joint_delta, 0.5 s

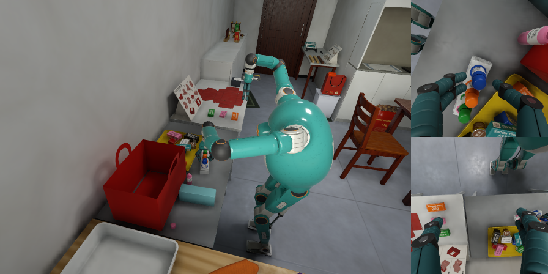R joints 110 106 -62 128 124 -103 -37, 298 -321 391, 0 0 -100, 0 100 0, 126, tips 0 -75 146, 12 74 147, -12 74 147. L joints 91 47 -81 99 -98 78 103, 479 98 104, 5 1 -100, 86 51 5, 46, tips 0 32 145, 12 -31 146, -12 -31 146. Torso joints 458. Base. Camera 254 1112 986, 18 -80 -57, -97 -24 3

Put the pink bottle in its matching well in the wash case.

Ri500500500m500500500 L489628551518539487510499t500500500i500500500m500500500
